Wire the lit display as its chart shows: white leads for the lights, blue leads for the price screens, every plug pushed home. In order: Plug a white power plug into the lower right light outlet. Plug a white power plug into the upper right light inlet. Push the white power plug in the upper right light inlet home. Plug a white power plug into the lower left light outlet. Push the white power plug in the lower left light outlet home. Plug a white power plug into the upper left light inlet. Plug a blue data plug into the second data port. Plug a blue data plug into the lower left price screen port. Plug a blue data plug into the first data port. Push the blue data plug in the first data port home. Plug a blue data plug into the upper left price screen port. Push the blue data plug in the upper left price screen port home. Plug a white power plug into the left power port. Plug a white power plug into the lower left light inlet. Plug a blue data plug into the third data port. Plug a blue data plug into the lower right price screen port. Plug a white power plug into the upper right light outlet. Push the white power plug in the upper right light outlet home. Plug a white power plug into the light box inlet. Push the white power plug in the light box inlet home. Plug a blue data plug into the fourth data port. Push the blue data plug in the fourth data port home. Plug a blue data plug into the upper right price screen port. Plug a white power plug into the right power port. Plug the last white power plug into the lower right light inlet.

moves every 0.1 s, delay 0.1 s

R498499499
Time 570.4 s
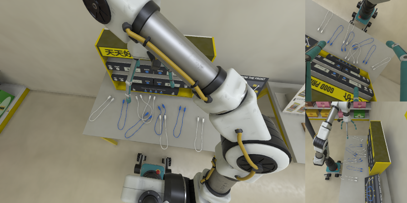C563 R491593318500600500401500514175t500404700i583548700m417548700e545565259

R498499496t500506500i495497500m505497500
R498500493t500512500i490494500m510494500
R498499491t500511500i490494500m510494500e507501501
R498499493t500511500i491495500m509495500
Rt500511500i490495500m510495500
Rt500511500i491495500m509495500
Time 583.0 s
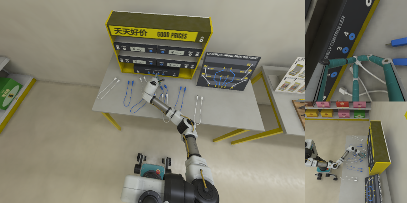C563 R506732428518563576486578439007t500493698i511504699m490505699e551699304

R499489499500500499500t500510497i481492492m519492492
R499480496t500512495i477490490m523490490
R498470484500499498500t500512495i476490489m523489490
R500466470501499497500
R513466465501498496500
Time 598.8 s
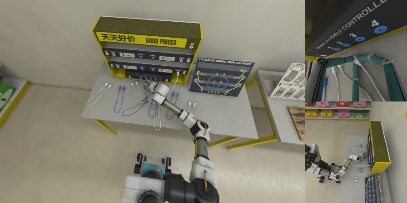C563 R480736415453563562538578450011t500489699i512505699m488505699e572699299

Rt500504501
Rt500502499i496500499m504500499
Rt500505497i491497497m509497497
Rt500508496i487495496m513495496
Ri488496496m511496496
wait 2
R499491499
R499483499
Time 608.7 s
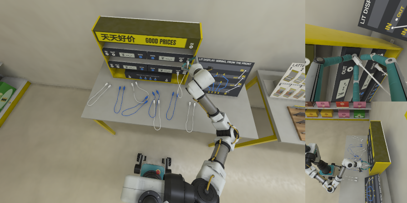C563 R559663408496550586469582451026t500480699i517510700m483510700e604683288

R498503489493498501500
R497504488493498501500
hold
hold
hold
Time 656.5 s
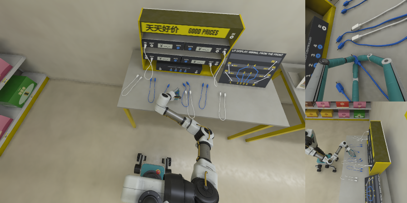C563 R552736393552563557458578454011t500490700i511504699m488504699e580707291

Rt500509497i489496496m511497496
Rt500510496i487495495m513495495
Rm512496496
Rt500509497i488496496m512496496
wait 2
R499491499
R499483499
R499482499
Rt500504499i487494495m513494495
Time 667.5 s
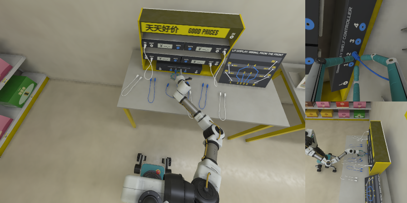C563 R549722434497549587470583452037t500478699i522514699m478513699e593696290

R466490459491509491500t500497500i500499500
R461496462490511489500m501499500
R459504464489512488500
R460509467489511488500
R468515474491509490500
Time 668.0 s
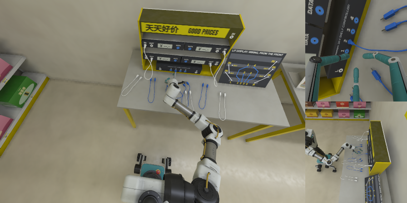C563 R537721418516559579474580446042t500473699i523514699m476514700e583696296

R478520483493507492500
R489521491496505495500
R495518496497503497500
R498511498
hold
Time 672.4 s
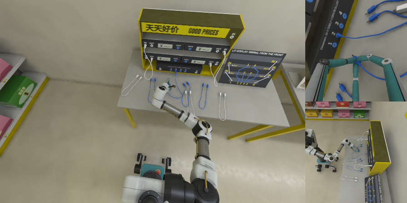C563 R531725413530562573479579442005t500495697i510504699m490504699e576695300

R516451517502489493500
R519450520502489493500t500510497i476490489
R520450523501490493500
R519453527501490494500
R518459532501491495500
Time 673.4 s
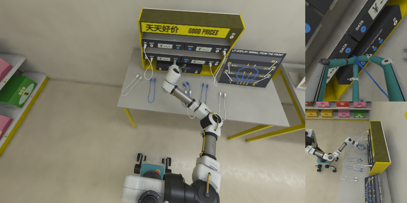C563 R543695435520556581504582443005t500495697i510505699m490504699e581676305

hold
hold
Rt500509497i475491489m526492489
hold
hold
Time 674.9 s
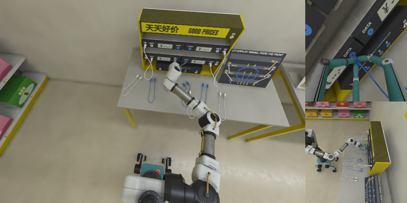C563 R544695441518553583507583445005t500495697i510505699m490505699e579676306

R499498503i474492489
Rt500506498i474492489
hold
hold
R500499502
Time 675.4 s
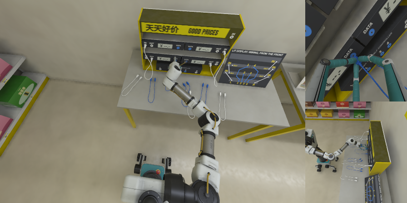C563 R544695442518553583507583445005t500496697i510506699m490506699e578676307

R500498504501500501500t500513495i464486481m536486481
R501498506501500505500t500514494i462485480m538485480
R502498506502500511500i461484479m539485479
R504499506502500515500t500513495i463486481m538486480
R505498506503500517500m537486481
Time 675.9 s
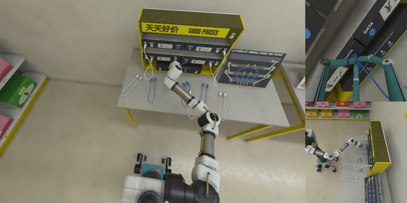C563 R544695444515553583501584446004t500498696i510506698m490506699e580677306

R505499506503500518500t500511496
R505499506503500518500
R504500505503500518500
R504501505503500517500
R502500503502500514500m538485480
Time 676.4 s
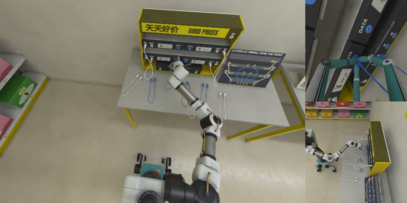C563 R545695445501552585479583449004t500498696i509507698m490507699e583681303

R501500501502500510500t500510497
Rt500509497
Ri462486480
R499499502500500501500
hold
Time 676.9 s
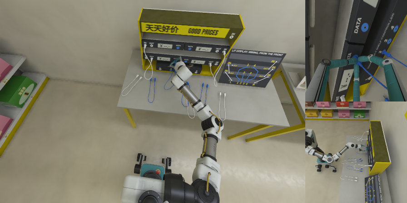C563 R545695445495551586470581450004t500498697i510507698m490507699e585682302

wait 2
R499499501t500505499i480493492m520492492
R499499499t500501500i500500501m500500501
R499499498t500499500i501500500m499500500
R498500496t500498500i501500500m499500500
R497499490t500498499i501501499m499501499
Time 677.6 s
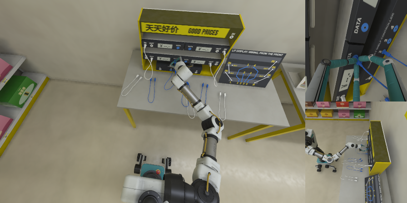C563 R545695444495551586469581450008t500496697i512507699m488508699e585682301

R496497481t500498499i501502499m499502499
R495492466t500487501i507505500m493504500
R493488453500500499500t500480503i512507501m488506501
R492484442499500498500t500484502i510505501
R489485437499499497500i504501500m496502500
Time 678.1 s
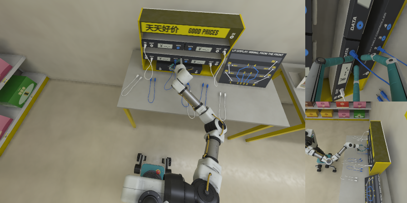C563 R544693432495551586470581450036t500478699i522514699m479513699e594685295

R479492440498499496500t500497500m499500500
R468503449497499495500
R456518469495498493500
R448530488495498492500
R444537501495498491500e459512521
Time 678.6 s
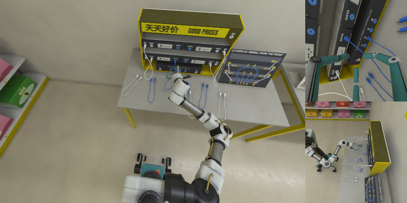C563 R532694412497554584476581447042t500473699i524514699m476514699e594688294

R443540506495498491500
R443541508495498491500
R445541509495498491500
R450543514496498491500
R459545520496498492500
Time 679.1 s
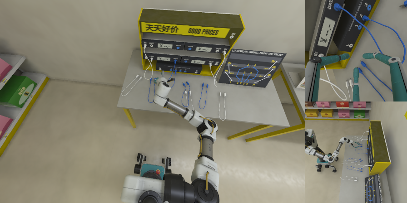C563 R509712415502560580488579440042t500473699i524514699m476514699e574692302

R474542525497498494500
R488535527498499496500
R497526523499499497500
R500518518
R500510510
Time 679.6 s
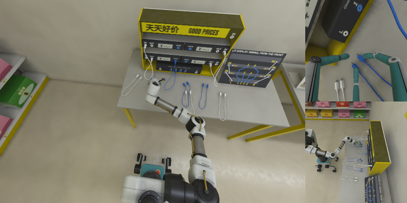C563 R502728425506563577496578437042t500473699i524514699m476514699e562693305

hold
hold
hold
R500504499t500502500i498499500m502499500
R500509500t500505500i496498500m504497500
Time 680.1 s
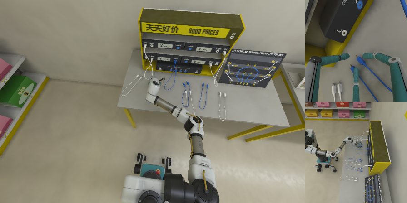C563 R502730427506563577496578437041t500473699i523513699m477513699e561693305

R500512500m504497500
R499511500t500504500i497498500m504498500
R498507499t500504500i497498500m504498500
R499505499t500504500i497498500m504498500
R499503499t500504500i497498500m504498500
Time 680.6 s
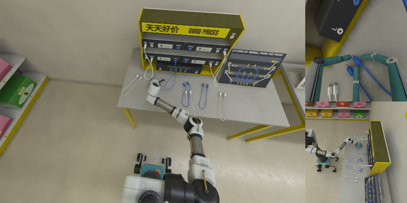C563 R502735427506563577496578437025t500481699i518510699m484509699e561695305

Rt500504500i497499500m504498500
R499502499t500504500i497499501m504498500
R499503499t500504500i497500501m504499500
Rt500504500i496500500m504499500
R499502499t500504500i495500500m504499500
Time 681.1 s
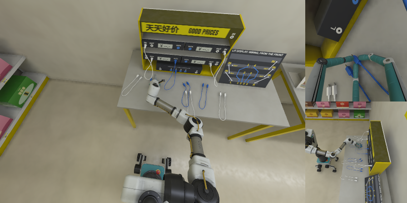C563 R502736427506563578496578437012t500488699i513505699m489505699e560695305

Rt500504500i500503500m500502500
Rt500501500
Rt500503498i494500498m506499498
Rt500507497i489496497m511495497
Rt500509497i486495496m513494496
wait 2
R499491499m512496495
R499483499
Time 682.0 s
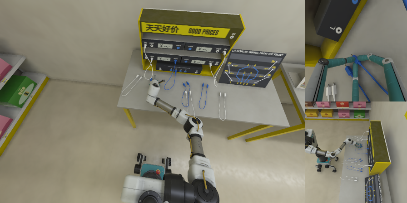C563 R502736427506563578496578437008t500491699i512504699m491503699e560695305

R499482499
Rt500505498m513495495
hold
hold
hold
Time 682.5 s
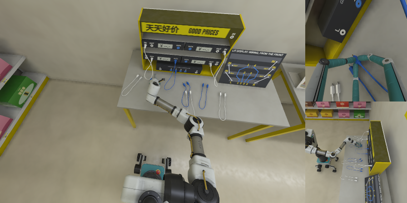C563 R502732427506563577496578437007t500493698i512504699m491504699e561693305

R499488499t500509497i480492492m520492492
R500479498501501499500t500512495i477490490m523490490
R507469494502501496500i476490489m524490489
R517469489502502492500i476490490
R533479488502502490500t500510496
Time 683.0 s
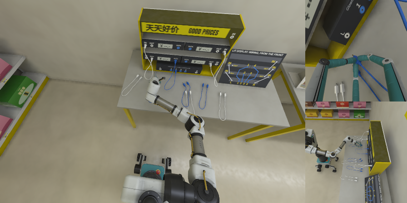C563 R505723426509562578498579438005t500495697i511504698m491504699e564691306

R547492490502502489500m524490489
R557504493502502489500
R560508497502502489500
R556509508502502490500t500512495i478490491m522489490
R549509520502502491500
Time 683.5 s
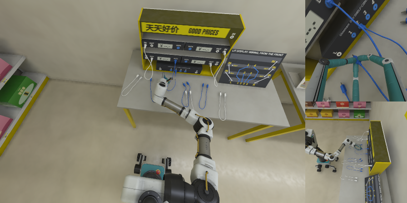C563 R528723424520557580509580441005t500495697i511504699m491504699e577690302

R534507530502501493500
R519505534501501495500
R507503530
R503501523
R501500512
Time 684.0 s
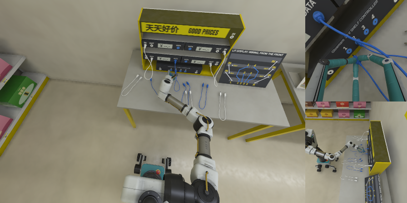C563 R537726436525555580514580441005t500495697i511504699m491504699e573688304

hold
hold
hold
hold
hold
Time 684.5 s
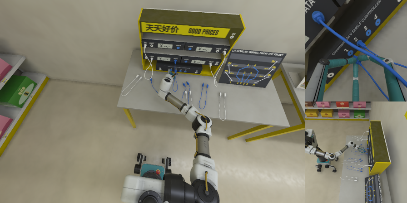C563 R538726438525554580514580441005t500495697i511504699m491504699e572688305

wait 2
R499500503502499500500
R498501507
R499501509502499500500
R499499508
R500498506
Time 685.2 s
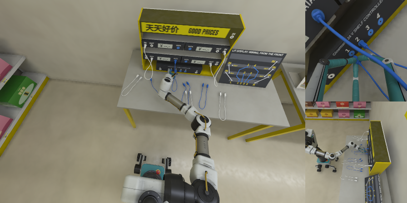C563 R538727441524553581514581443005t500495697i511504699m491504699e570688305

R500498505
R499499504
R499498503
R500499502
hold
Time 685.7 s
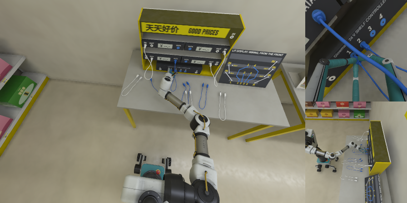C563 R538726443524553581514581443005t500496696i511505699m491504699e569687306

R500499501
hold
hold
R500499503t500514494i474487488m526486487
R500499504500500499500t500519492i468483484m532483483
R499499506500500494500t500520492m533482483
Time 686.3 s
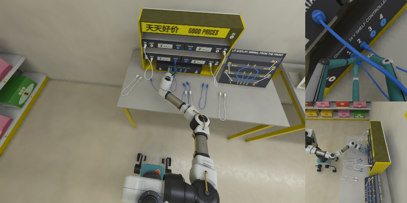C563 R538726443524553581514581443004t500496696i511505698m491504699e568687306

R498499506499500488500i467483483m533482482
R498500506498500484500
R498500507498500483500t500518492
R499500507498500482500
R499501507498500482500
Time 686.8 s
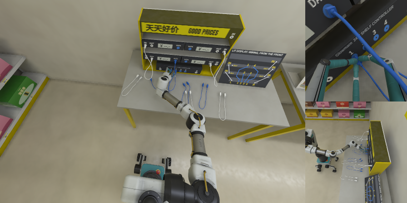C563 R538726445535549580530575441001t500500695i511506698m491503698e560685309

R499502505498500482500
R500502504498500482500
R500501504499500486500
R500501503499501490500
R501500503500500494500
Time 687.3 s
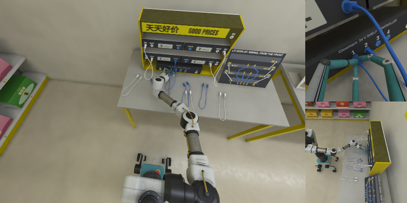C563 R538727446545542579546565439002t500501694i511506698m491503698e551685311

R502500502500500497500
R502500502
hold
hold
R501500499
R501501496
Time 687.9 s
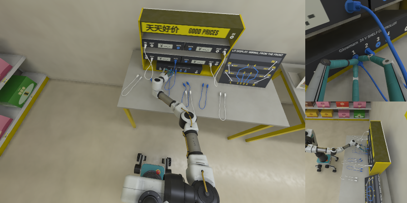C563 R538727446546541579547564439002t500501694i511506698m491503698e551685311

R501501495
R500500496
hold
hold
hold
Rt500514494i470485485m530486485
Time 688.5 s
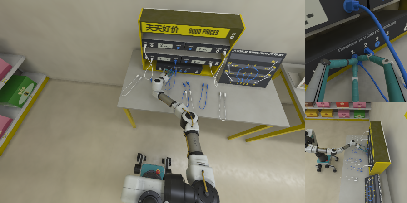C563 R538727444546541579547564439002t500499695i511504698m491502698e552685310

Rt500501499i484493493m515495493
Rt500487503i500502499m498504499
Rt500482504i506506501m492508501
Rt500483504i507507502m491510502
Rt500493502i506506502
Rt500499500i502502500m498501500
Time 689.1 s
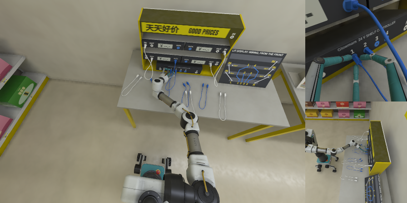C563 R538727444546541579547564439029t500479700i518510700m482511700e552686310

Rt500501500i499500500m501499500
Rt500501500
Ri499499500
R499499497499501500500
R499499493498502500500
R499500490497503500500
R500501488496503500500
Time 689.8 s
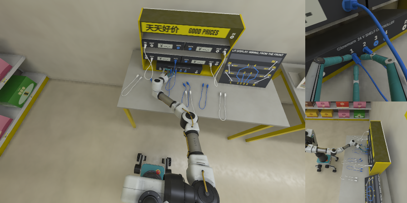C563 R538727442547542577546563437027t500480700i517510700m483510700e552685310

R500502490496503500500
hold
hold
hold
R500498498
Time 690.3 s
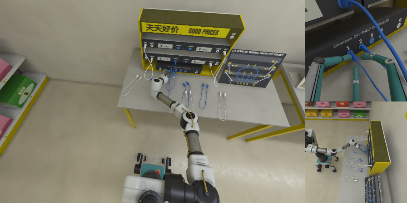C563 R538728440549545574544560434027t500480700i517510700m483510700e552685310

hold
hold
hold
hold
Ri491495500m509495500
hold
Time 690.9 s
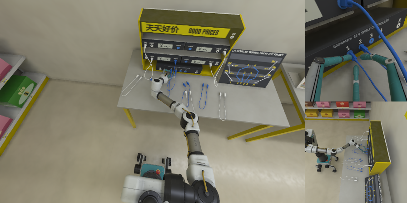C563 R538728440549545574544560434023t500480700i515509700m485509700e552685310

Ri493496500m507496500
Rm503498500
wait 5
R499497500
R499496500
hold
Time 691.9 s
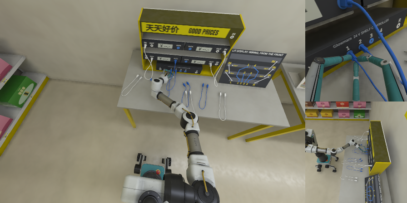C563 R539728440549545574544560434013t500480700i508505700m492504700e552685310

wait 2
Rm501500499
R499498499
Rt500506500i495497500m505497500
R499499500m500499500
Rt500506500i499499500
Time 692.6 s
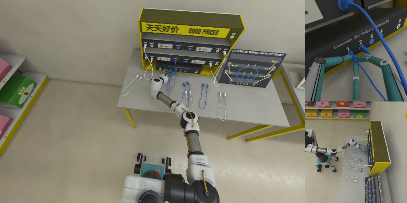C563 R538728440549545574544560434009t500484700i507504701m493504700e552685310

Rt500503499i495497498m505497498
Rt500508497i488492495m513493496
Rt500512495i482488491m519489492
Rt500514495i480487490m520488491
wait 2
R500499501
R500499502
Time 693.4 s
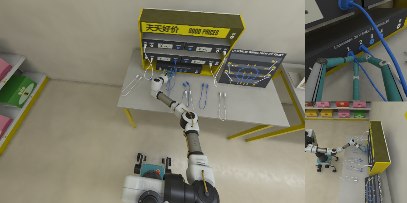C563 R538728441549545574544561434005t500487699i506504700m494504700e552685310

R501499504501500503500
R502498506501500507500
R503497507501500510500
R504497508502500512500
R504497508502500512500
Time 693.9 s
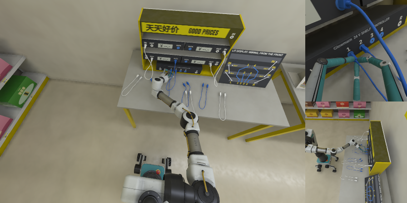C563 R539728442546548574539564434006t500490698i506507700m494506700e554685311

R504498507502500512500
R503497504502499512500
R503498504502499512500
R503499504502500512500
R503499505502500511500
